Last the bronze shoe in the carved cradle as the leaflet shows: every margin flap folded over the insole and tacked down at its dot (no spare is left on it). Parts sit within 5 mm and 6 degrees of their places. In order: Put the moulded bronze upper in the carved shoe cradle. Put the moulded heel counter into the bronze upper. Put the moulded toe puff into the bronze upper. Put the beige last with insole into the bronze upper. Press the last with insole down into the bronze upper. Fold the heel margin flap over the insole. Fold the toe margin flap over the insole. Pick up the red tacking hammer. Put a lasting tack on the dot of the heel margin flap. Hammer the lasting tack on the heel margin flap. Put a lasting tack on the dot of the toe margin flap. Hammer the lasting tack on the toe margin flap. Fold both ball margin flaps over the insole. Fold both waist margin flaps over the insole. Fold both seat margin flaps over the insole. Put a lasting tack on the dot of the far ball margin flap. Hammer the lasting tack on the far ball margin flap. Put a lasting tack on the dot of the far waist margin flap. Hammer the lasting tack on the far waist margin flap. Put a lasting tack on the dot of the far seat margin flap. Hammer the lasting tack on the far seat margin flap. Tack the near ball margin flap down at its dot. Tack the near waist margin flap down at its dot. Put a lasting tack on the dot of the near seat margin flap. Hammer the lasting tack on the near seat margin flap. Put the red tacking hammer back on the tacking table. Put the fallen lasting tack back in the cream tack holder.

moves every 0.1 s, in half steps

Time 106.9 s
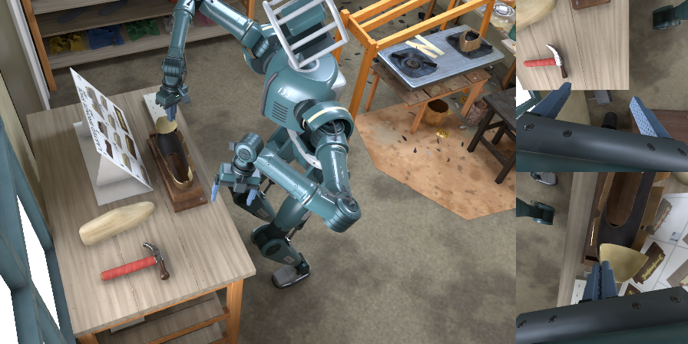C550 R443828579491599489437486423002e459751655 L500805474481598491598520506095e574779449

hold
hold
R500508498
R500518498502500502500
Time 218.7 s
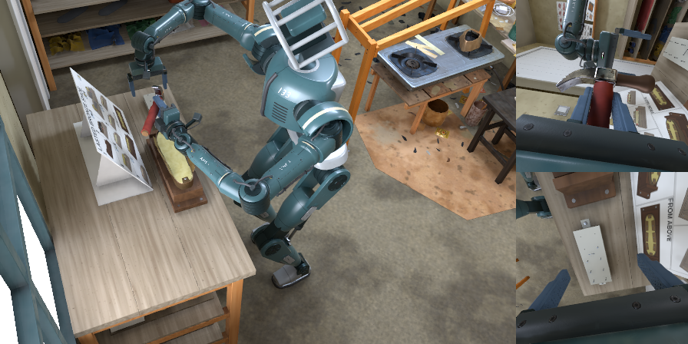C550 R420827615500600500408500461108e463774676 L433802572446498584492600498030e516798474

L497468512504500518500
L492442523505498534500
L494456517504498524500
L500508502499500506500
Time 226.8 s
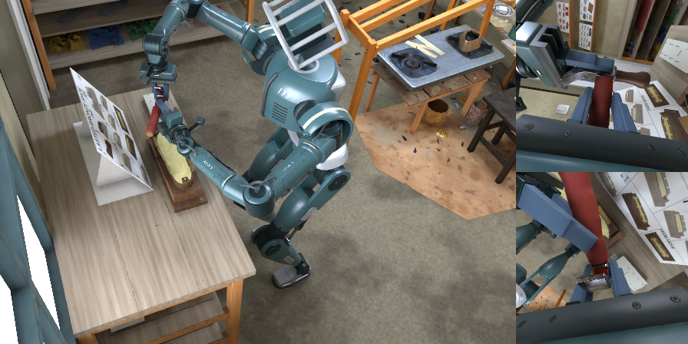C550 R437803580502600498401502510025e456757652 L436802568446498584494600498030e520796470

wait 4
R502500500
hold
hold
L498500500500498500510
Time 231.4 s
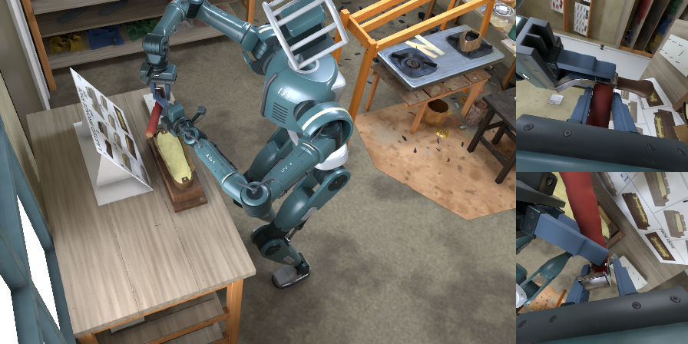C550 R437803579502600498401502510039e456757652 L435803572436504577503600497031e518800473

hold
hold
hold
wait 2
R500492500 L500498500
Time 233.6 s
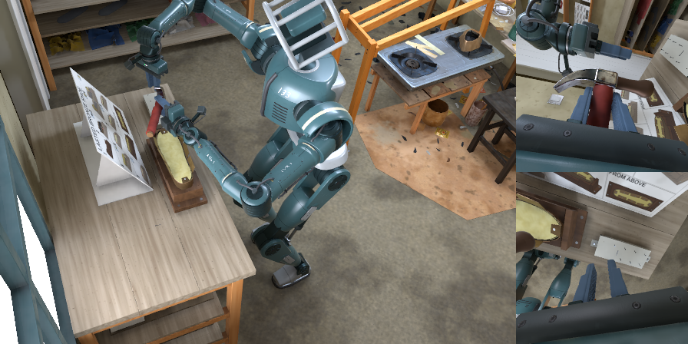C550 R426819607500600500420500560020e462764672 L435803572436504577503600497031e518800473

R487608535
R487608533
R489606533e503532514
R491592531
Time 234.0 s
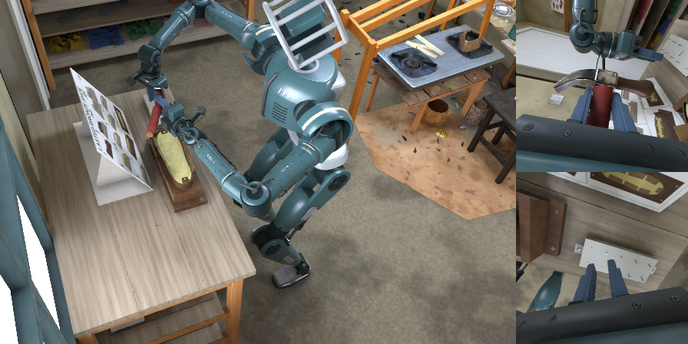C550 R423843615500600500420500560020e463773676 L435803572436504577503600497031e518800473

R494566523
R495538513
R498514504
hold
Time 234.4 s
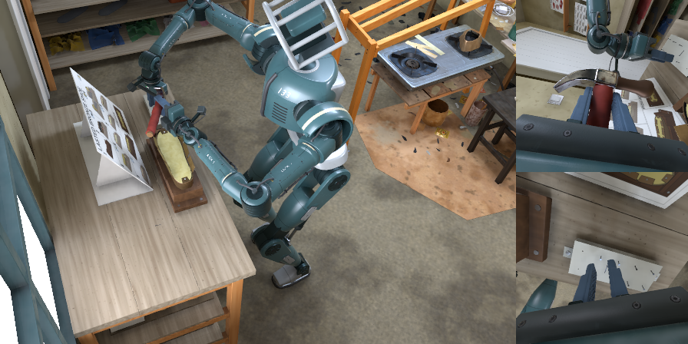C550 R422850617499600500420500560020e463776677 L435803572436504577503600497031e518800473

hold
hold
R502508500498500502496
R502518500498500504500
R502528500498500504500
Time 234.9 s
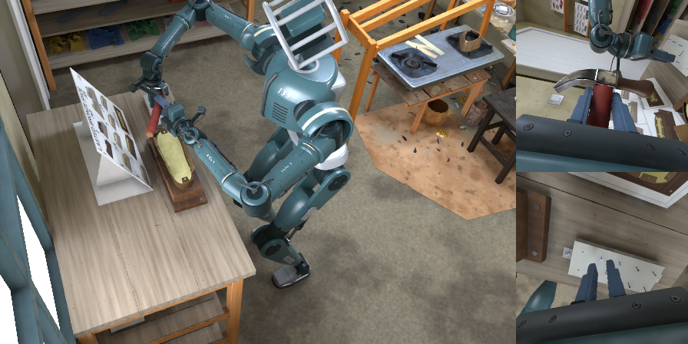C550 R423852617498600499420499560016e464777678 L435803572436504577503600497031e518800473

R502532500498500504500
R502528500498500504500
R500518500
R500510500
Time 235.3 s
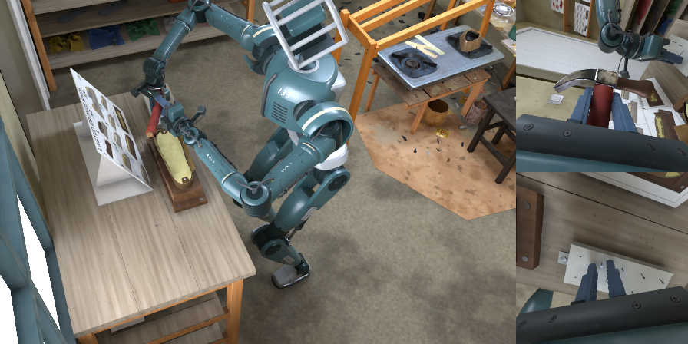C550 R423858617495600498420497560016e464779678 L435803572436504577503600497031e518800473

R500504500
R500502500
R500500500500500500484
hold
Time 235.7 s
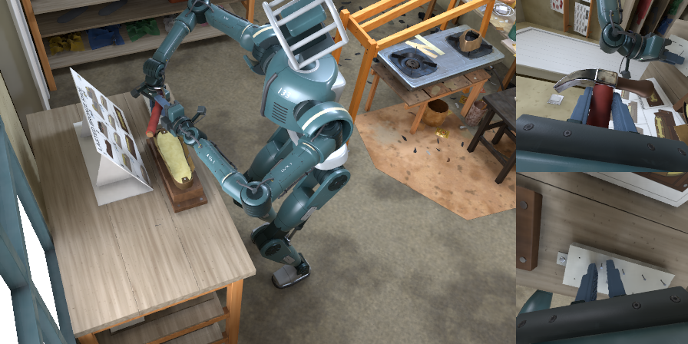C550 R423858617495600498420497560012e463779678 L435803572436504577503600497031e518800473

hold
hold
hold
hold
R500496500 L508504479502504502500
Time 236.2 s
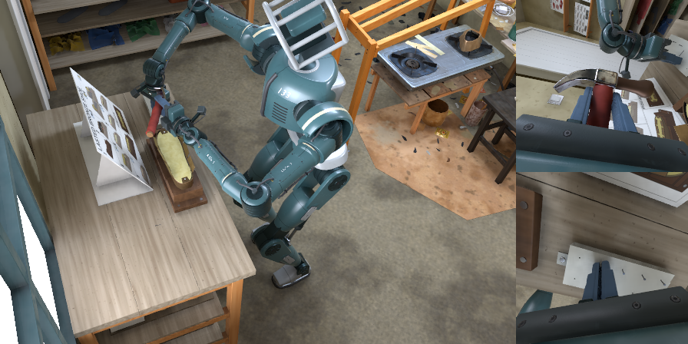C550 R423858617495600498420497560002e463779678 L435803572436504577503600497031e518800473

R500490500 L520512454502508502500
R502482498 L531522423502512504500
R502474498 L541528402502516504500e567482445
R502466498 L544530391502518504500
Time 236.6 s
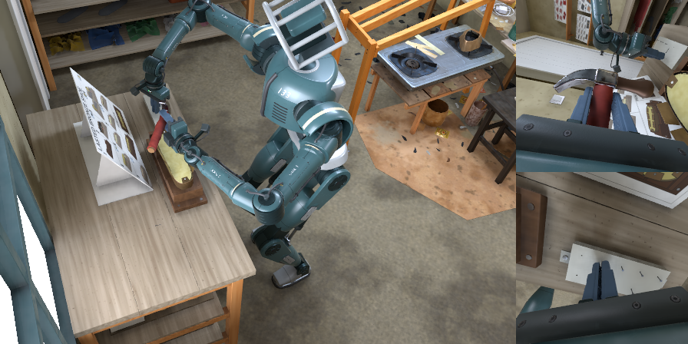C550 R423855617495600498420497560002e464779678 L441807557443501582500600499031e529796463

R505458489e502480500 L544532391502518504500
R513450467500500498500 L543532389502516504500
R520444442502500496500 L544532391502516504500
R527440425502500496500 L539536404502516504500
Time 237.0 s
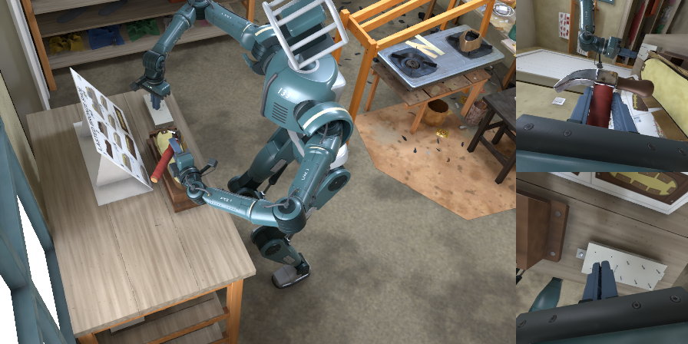C550 R425844610496600498420498560002e462774675 L451814533455498589498600501031e542794456

R530438417502500496500 L530542421502514502500
R532448412502500496500 L518546454
R531462410502500496500e473468428 L506546483
R530482415 L500534498498500500500
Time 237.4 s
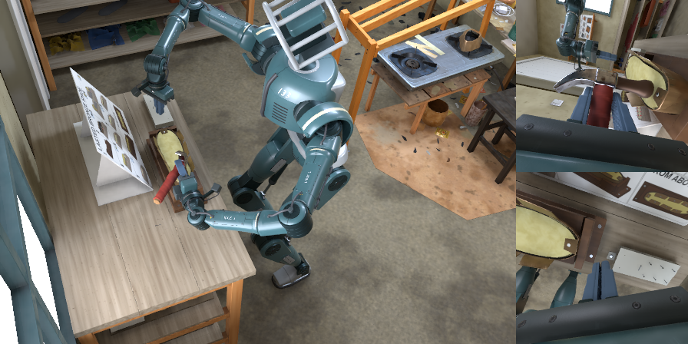C550 R432832590499600500420500560002e456767661 L456824521460497592497600502031e545797455

R527500423 L500518500
R519514446 L500514500
R509516471
R503508488
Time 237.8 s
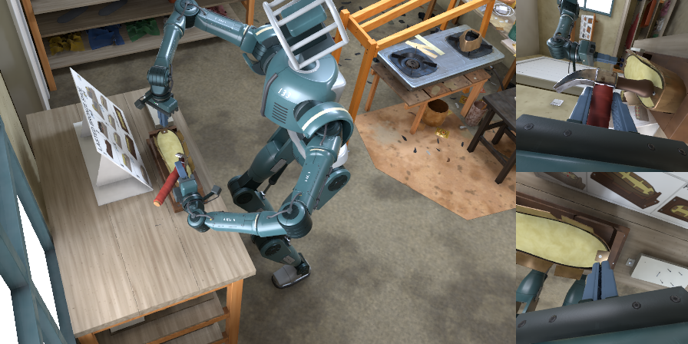C550 R437834578500600500420500560002e452766650 L456825521460496592497600503031e545798455

hold
hold
hold
hold
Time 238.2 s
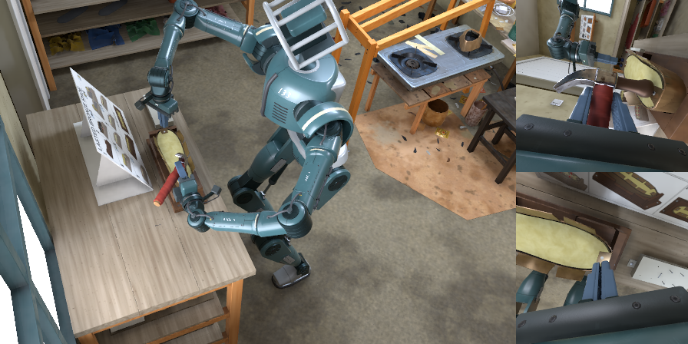C550 R437834578500600500420500560002e452767650 L456825521460496592497600503030e545798455

hold
R498502500
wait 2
R498500500
hold
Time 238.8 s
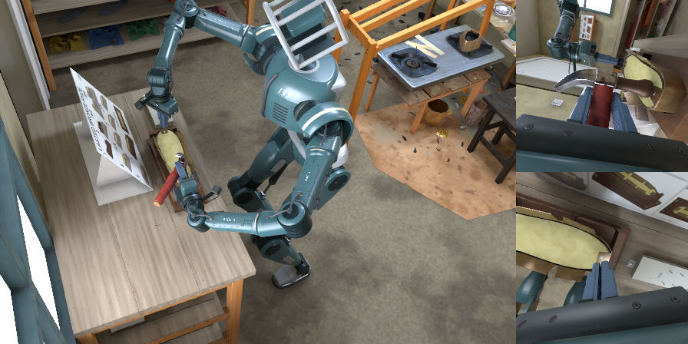C550 R437834578500600500420500560002e452767650 L456825521460496592497600503030e545798455

hold
hold
R500506500
R500512500
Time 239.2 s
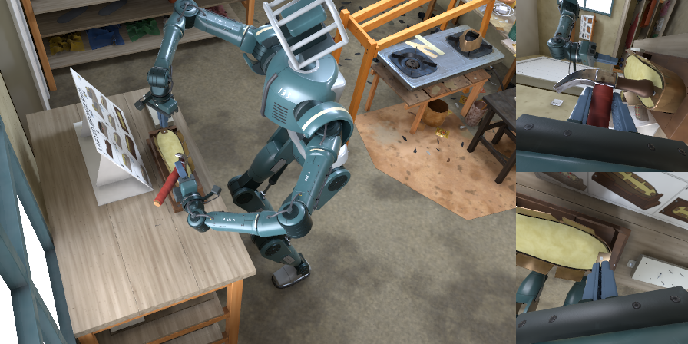C550 R437834578500600500420500560002e452767650 L456825521460496592497600503030e545798455

R502518500
R502520500
R500516500
R500512500
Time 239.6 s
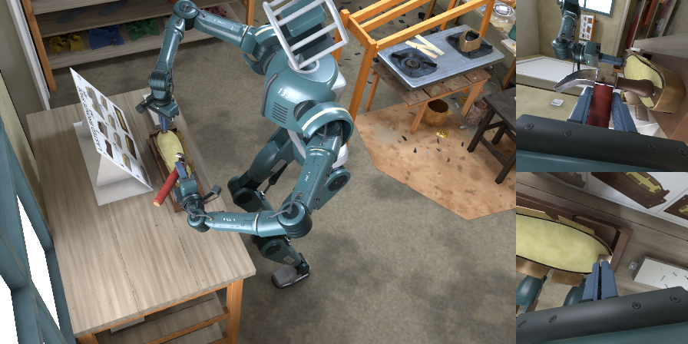C550 R437838578500600500420500560002e452768650 L456825521460496592497600503030e545798455

R500510500
R500508500
R500510502
hold
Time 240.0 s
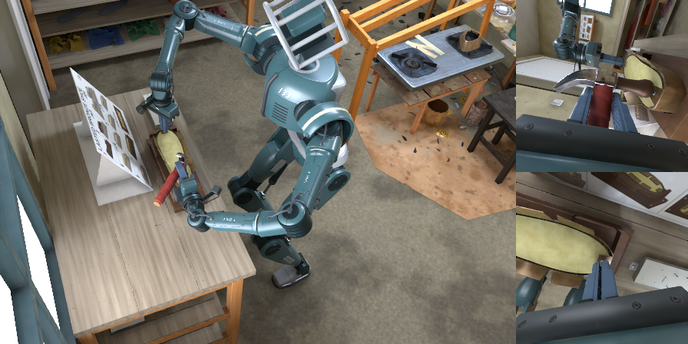C550 R437839578499600499420500560002e452769650 L456825521460496592497600502030e545798455

hold
hold
hold
hold
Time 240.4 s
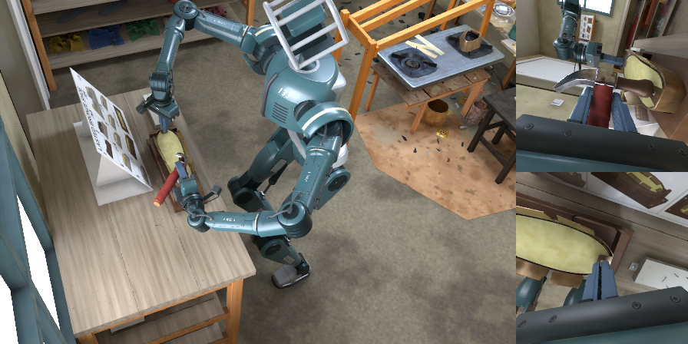C550 R437839578499600499420500560002e452769650 L456825521460496592497600503030e545798455

hold
hold
R500508500
hold
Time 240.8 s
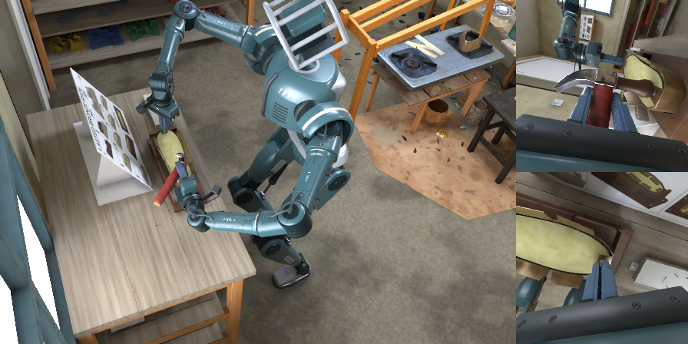C550 R437839578499600499420500560002e452769650 L456825521460496592497600503030e545798455

hold
R500508500502500498518
hold
R498504500500500500500
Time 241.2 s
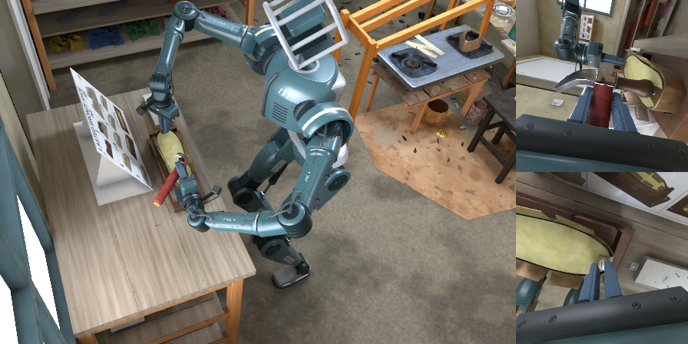C550 R437840578500600500420500560013e452769649 L456825521460496592497600503030e545798455

L500514500
hold
R500496500
R500490500
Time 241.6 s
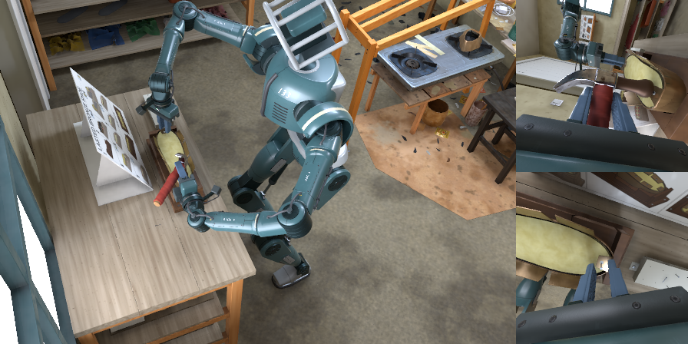C550 R437840578500600500420500560020e452769650 L456825521461496592497600503030e545798455

R498480500
R498470500
R497468506500494500500 L500510500
R491472515500486500500 L500504500
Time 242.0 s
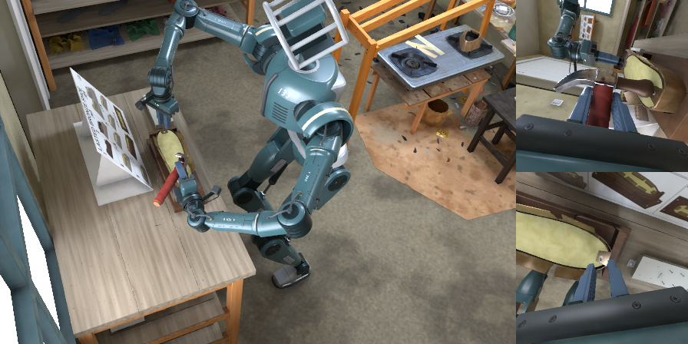C550 R437834579500600500419500558020e453767651 L456825521461496592497600503030e545798455

R486482523500476500500 L500488500498500500500
R485492530500468500500 L498470502
R485496534500466500500 L492448517
R485498536500466498500 L485442536
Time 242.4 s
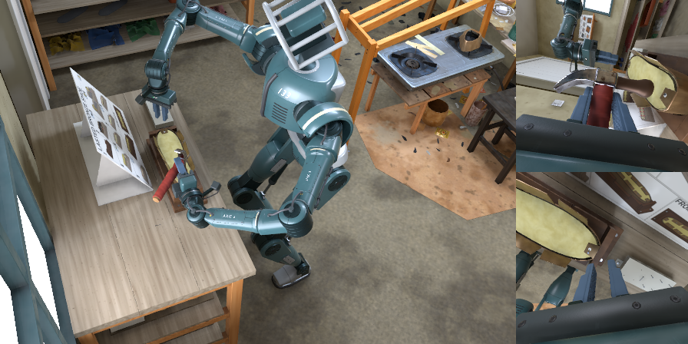C550 R434831585500600500408500539020e454767657 L455819523460498592497600501030e545795455

R483500536500466498500 L474450563
R483500536500466500540 L464464584
R483498536500466500540 L459472596500500498500
R483498536500466500540 L459472598
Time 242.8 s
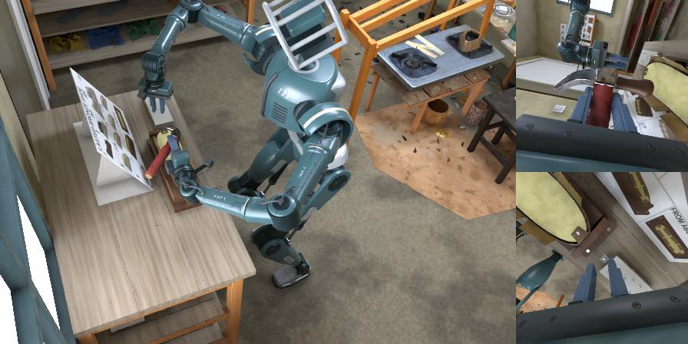C550 R430830593500600500401500514020e456769663 L448810540461498592498600501030e535793459

R482496540500466500540 L459472596498500500500
R480494544500466500540 L459474596
R479494548500466500540 L459472596
R479494552500466500540 L459474592500500498500
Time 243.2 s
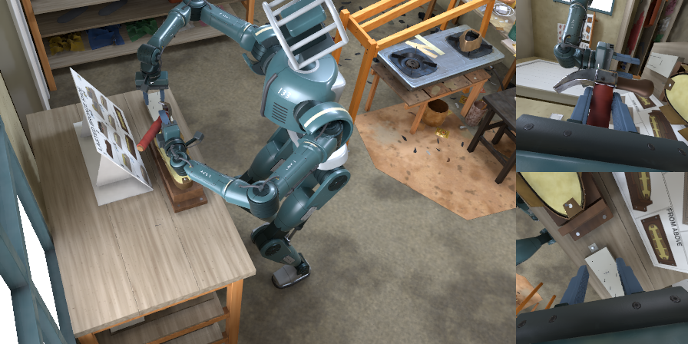C550 R426829603500600500401500488049e459771669 L439805561461499592497600500030e521791469

R479494552500466500540 L467478574
R479492548500466500540 L479486550
R484494538500474500540 L488492523
R488496525500482502500
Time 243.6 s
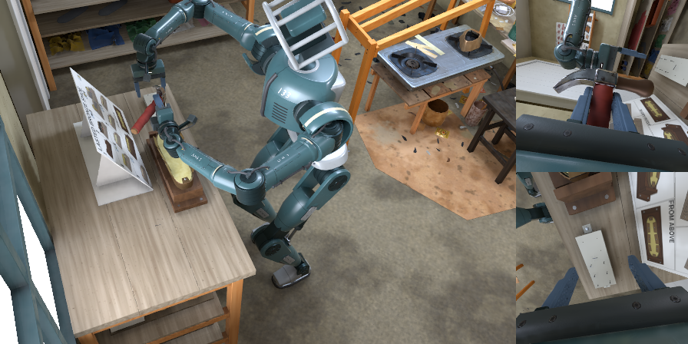C550 R421828613501600500407500464085e463773675 L433801573461500592498600499030e513789476

R495498513 L500498500
R500500502500498500500 L500498500
R500500500 L500498500500500500500
hold
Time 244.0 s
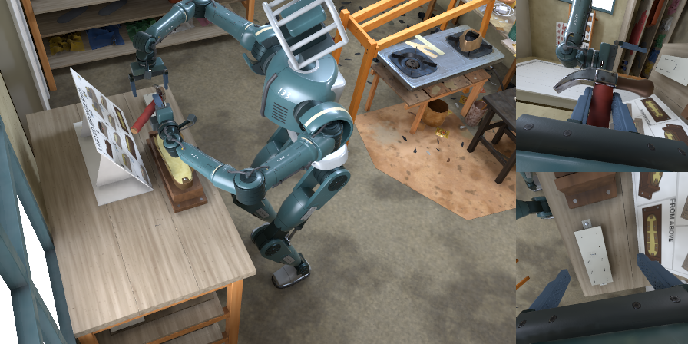C550 R421828615500600500408500461107e463773676 L433801573461500592498600499030e512789476

L500494502500500502500
L501470512503498514500
L504446520507498525500
L504460516506500520500
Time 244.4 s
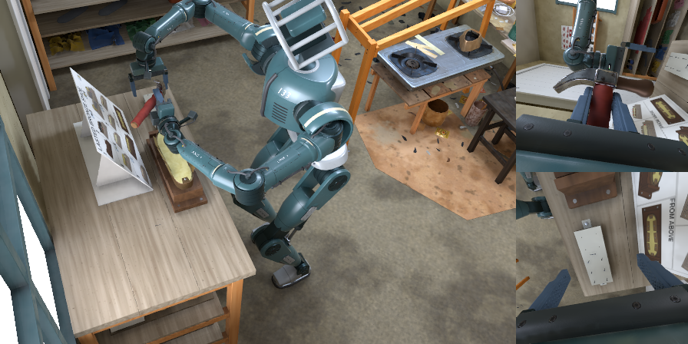C550 R420828615500600500408500461107e463773676 L434795575460494592488599501030e512791477

L500510504501500506500
L499648492479500492500
L503734486464500483500
L502544498496500496500
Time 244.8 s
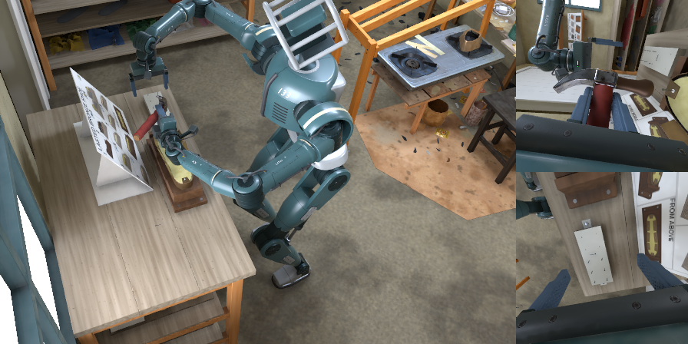C550 R420828615500600500408500461107e463773676 L434821575461507592492599488031e512798479

L499314508527500509500
L500338500520500498500
L500480484502502482500
L496532482498500484500
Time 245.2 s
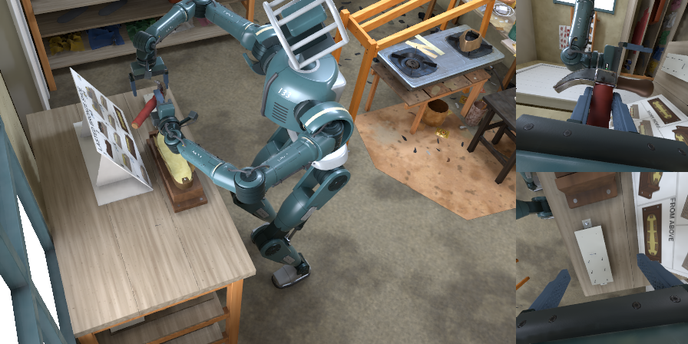C550 R421828615500600500408500461107e463773676 L434799574461499592495600499031e512789477

L497514492499500494500
hold
hold
L501480510506498516500
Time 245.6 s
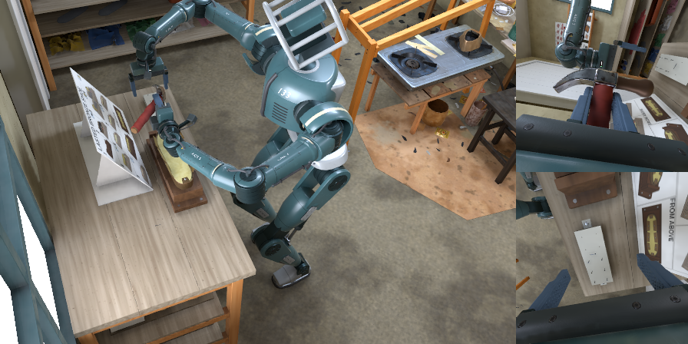C550 R421828615500600500408500461107e463773676 L433801573461501592498600498031e512788477

L504462520511498527500
L505474514508500519500
L502516504499500506500
L501648492479500492500
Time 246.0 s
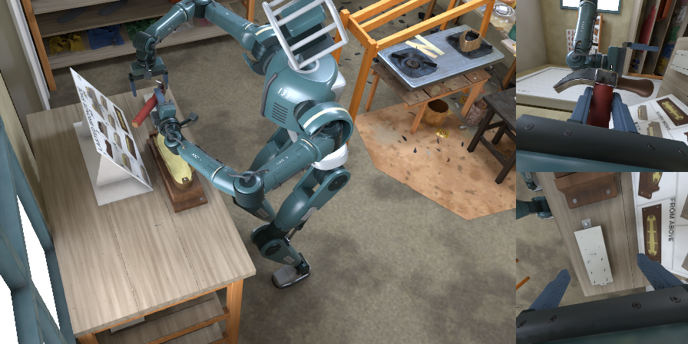C550 R421828615500600500408500461107e463773676 L434798576461492592485599501030e512794477

L505732487466500483500
L502544496496500496500
L495324509523498512500
L495324513521500510500
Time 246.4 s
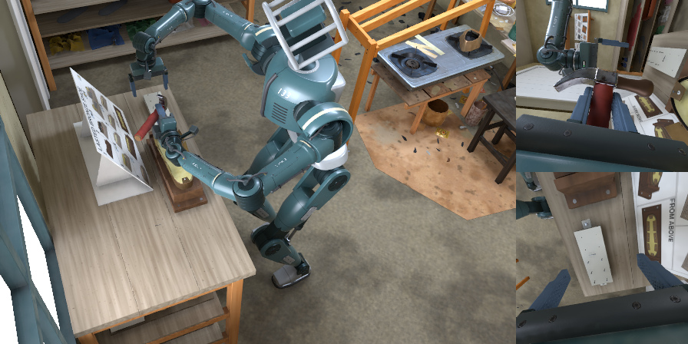C550 R420828615500600500408500461107e463773676 L433805575460496592486599499031e512796478

L500474504502502498500
L499656490479500486500
L503738486466500483500
L502544498496500498500
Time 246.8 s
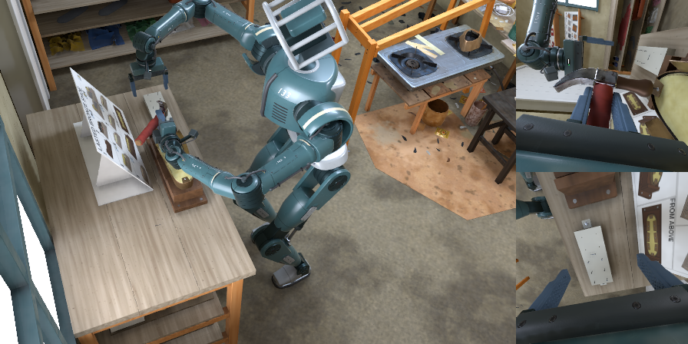C550 R421828615500600500408500461107e463773676 L434824574461506592492599490032e511799480

L497342508521498508500
L491326509520500502500
L496458498505502485500e494468501
L495644486482500480500
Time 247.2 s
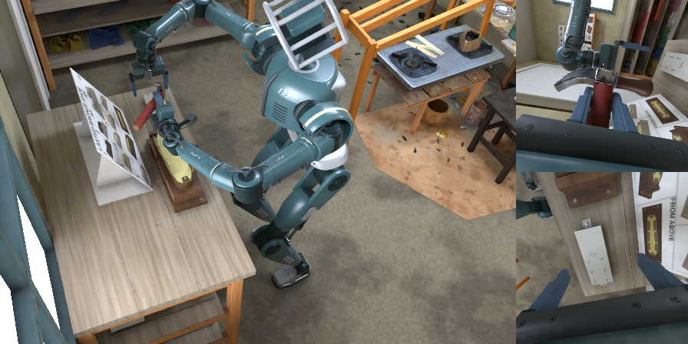C550 R421828615500600500408500461107e463773676 L433803575461499592495600499031e511791478

L500734484468500481500
L502542498496500496500
L503342512521500508500
L498324516521502512500
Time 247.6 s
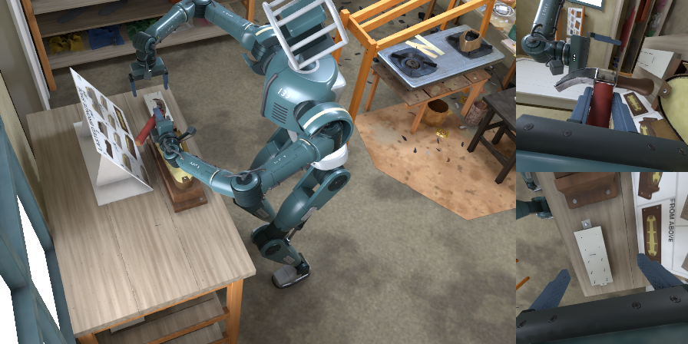C550 R420828615500600500408500461107e463773676 L432810574460502592498600497031e511793479

L502452504506502503500
L501640490483498492500
L502732484466498485500
L502542498496500498500
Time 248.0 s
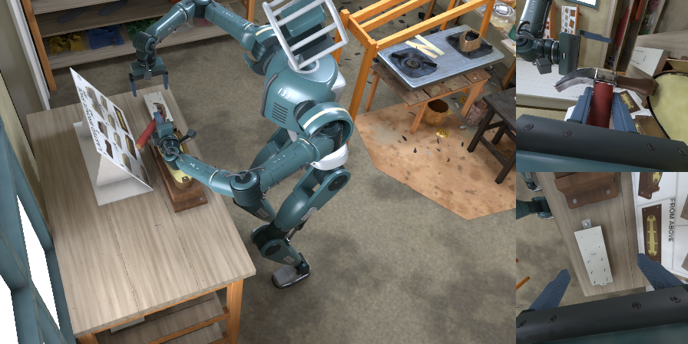C550 R420828615500600500408500461107e463773676 L432826574461509592501600490034e510797481

L501338508521500510500
L502322502519502510500
L513420489
L509486485
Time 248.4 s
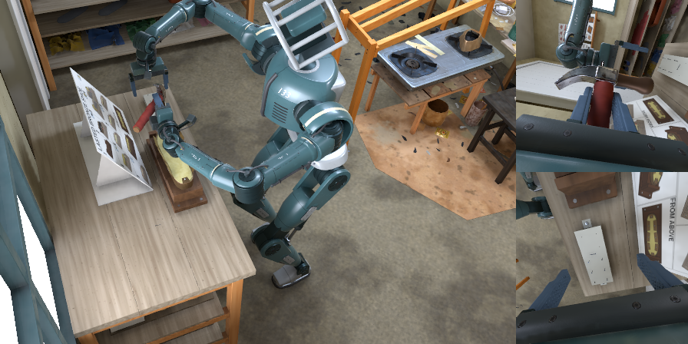C550 R421828615500600500408500461107e463773676 L433801573461498592496600501031e512789477

hold
L500498500500500500500
hold
hold
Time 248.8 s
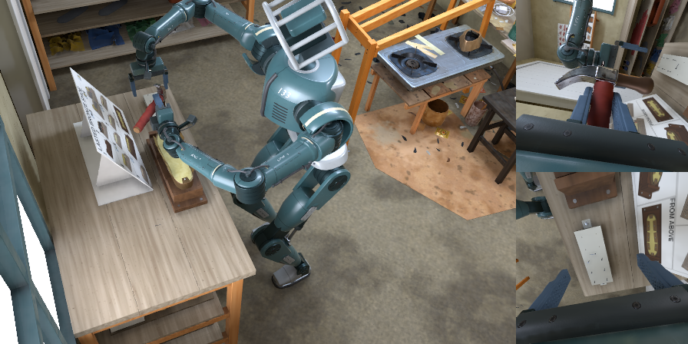C550 R420828615500600500408500461107e463773676 L433801573461499592496600500031e513789476

L492500505504500500500
L487502509
L491502507504500500500
L496524500498498498500
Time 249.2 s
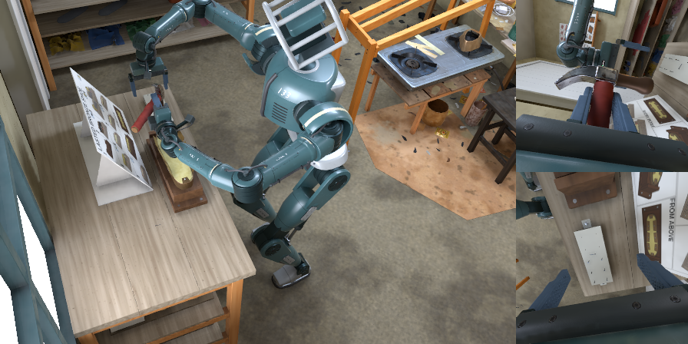C550 R420828615500600500408500461107e463773676 L431801574461497592497600502031e511790478

L499648492479498490500e495540513
L501732488466500485500e492564525
L500546498494500497500e500520504
L503334506521500510500e510450477
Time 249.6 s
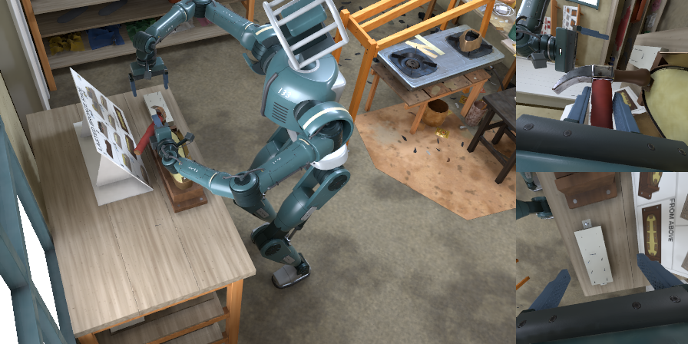C550 R421828615500600500408500461107e463773676 L431824573460508591502600492031e511798480

L506320501e510432475
L511422493500500502500
L505488489
hold
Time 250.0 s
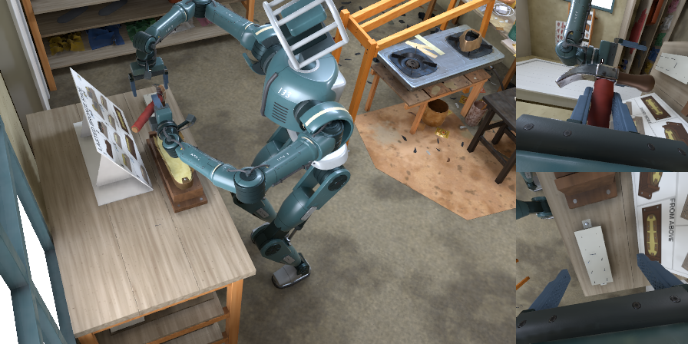C550 R421828615500600500408500461107e463773676 L432801572460501592498600499031e512788477

L500498500500500500500
L500498500
R502498500500500500460
R504486496500508500460 L500498498502500502500
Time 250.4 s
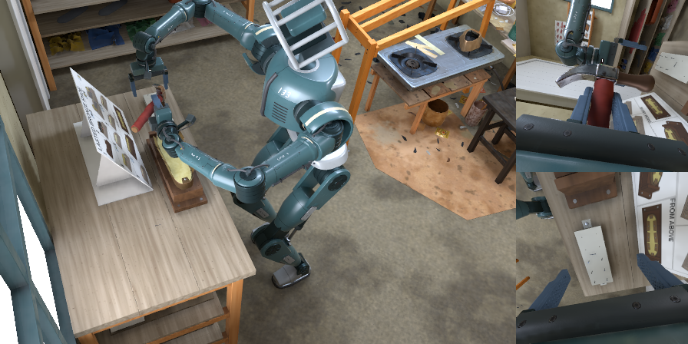C550 R421828615500600500408500461106e463773676 L432801572460501592499600498031e512787476

R505468489500516500460 L502498496504502504500
R508446481500524500460 L501496492505500506500
R510430475500532498460 L501498492505500506500
R511424473500538498467
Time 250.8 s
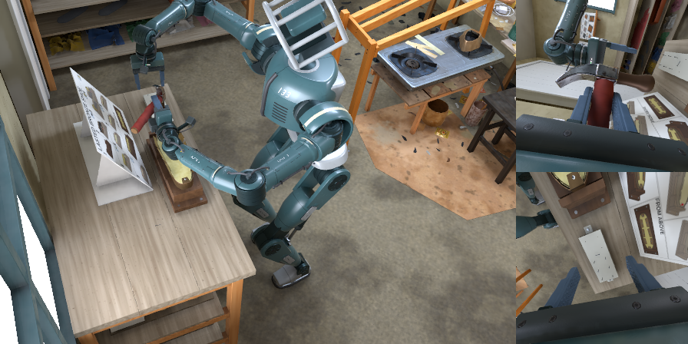C550 R422817611501600499402501478070e462769674 L433801571461497592495600501031e513790476

R511424473500538500500 L500498500
R512422475500538500500e498462476
R514422475500536498500e500460476
R513424473500536498500e499462474
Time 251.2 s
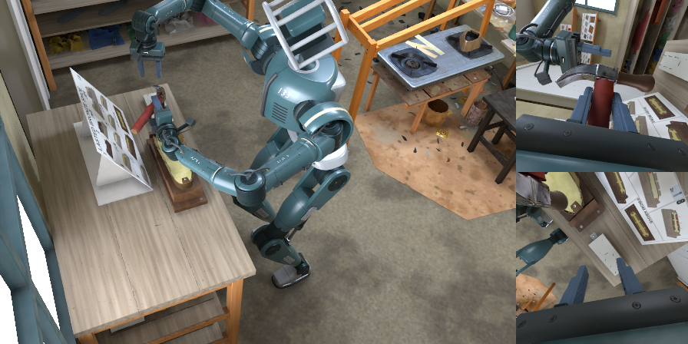C550 R425799605501600499400501507046e462761669 L432801571461497592495600501031e513791476

R511426471498536500500
R515434464498532500500
R520448454500526498500
R530470433500516498500
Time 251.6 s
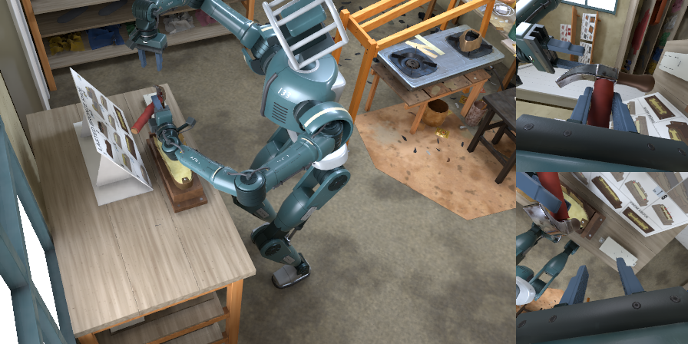C550 R429785597502600497405502531046e461753661 L433801571461497592495600501031e513791476

R536492416500506500500
R535512422
R528522437e492490461
R517526464
